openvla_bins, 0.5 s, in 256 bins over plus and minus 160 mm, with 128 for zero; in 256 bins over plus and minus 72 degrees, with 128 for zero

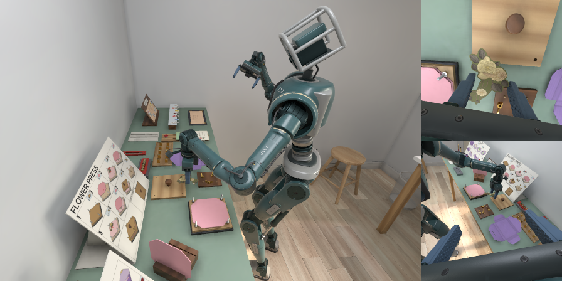R 185 -331 1217, -46 78 -43, -86 -50 1, 110. L -104 167 1022, -5 87 50, 0 -50 87, 56. Base. Camera 754, 5 -86 -51

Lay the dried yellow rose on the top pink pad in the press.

128 128 128 128 128 128 255 128 128 128 128 128 128 129 121 131 130
